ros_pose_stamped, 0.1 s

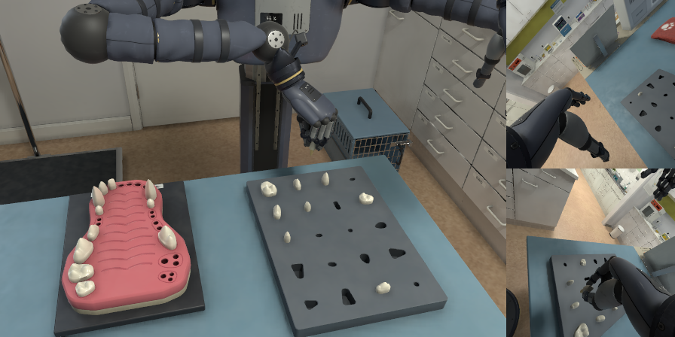R 379 38 134, 0 -1 -100, 58 82 0, 1, tips 15 36 124, 16 59 126, 7 44 67, -10 41 60, -21 40 54. L 546 273 325, 0 0 -100, -100 0 0, 96, tips 15 12 123, 21 -106 124, 4 -106 125, -13 -107 122, -28 -104 102. Base. Camera 1133 -159 682, -77 8 -63, 8 100 2
right_pose: {position: {x: 0.3793, y: 0.0380, z: 0.1336}, orientation: {x: 0.303, y: 0.953, z: -0.003, w: 0.002}}
right_gripper: {position: 0.0009}
right_thumb: {thumb_x: 0.0151, thumb_y: 0.0356, thumb_z: 0.1245}
right_index: {index_x: 0.0156, index_y: 0.0593, index_z: 0.1258}
right_middle: {middle_x: 0.0067, middle_y: 0.0437, middle_z: 0.0674}
right_ring: {ring_x: -0.0102, ring_y: 0.0407, ring_z: 0.0603}
right_little: {little_x: -0.0212, little_y: 0.0404, little_z: 0.0545}
left_pose: {position: {x: 0.5460, y: 0.2727, z: 0.3249}, orientation: {x: 0.707, y: -0.707, z: 0.000, w: 0.000}}
left_gripper: {position: 0.0960}
left_thumb: {thumb_x: 0.0151, thumb_y: 0.0120, thumb_z: 0.1231}
left_index: {index_x: 0.0211, index_y: -0.1056, index_z: 0.1242}
left_middle: {middle_x: 0.0040, middle_y: -0.1062, middle_z: 0.1253}
left_ring: {ring_x: -0.0125, ring_y: -0.1069, ring_z: 0.1215}
left_little: {little_x: -0.0281, little_y: -0.1044, little_z: 0.1022}
base: {forward: 0.0000, left: 0.0000, turn_left: 0.000}

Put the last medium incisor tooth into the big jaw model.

right_pose: {position: {x: 0.3805, y: -0.0082, z: 0.1355}, orientation: {x: 0.176, y: 0.984, z: -0.004, w: -0.002}}
right_gripper: {position: 0.0000}
right_thumb: {thumb_x: 0.0161, thumb_y: 0.0446, thumb_z: 0.1225}
right_index: {index_x: 0.0166, index_y: 0.0513, index_z: 0.1238}
right_middle: {middle_x: 0.0066, middle_y: 0.0436, middle_z: 0.0672}
right_ring: {ring_x: -0.0102, ring_y: 0.0417, ring_z: 0.0593}
right_little: {little_x: -0.0207, little_y: 0.0404, little_z: 0.0543}
left_pose: {position: {x: 0.5459, y: 0.2737, z: 0.3244}, orientation: {x: 0.707, y: -0.707, z: 0.000, w: 0.000}}
